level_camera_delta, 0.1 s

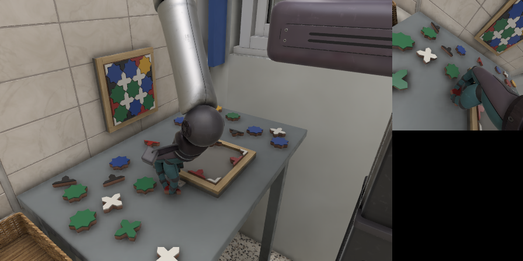R -73 422 505, 0 100 0, -64 0 77, 4, tips 15 31 124, 16 57 126, 7 43 71, -9 40 63, -21 39 57. Base. Camera 449, 0 47 89, 100 1 0

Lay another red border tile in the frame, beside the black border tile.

R517465518500497500496t501514496i502487495m500500498r500500498l501501498
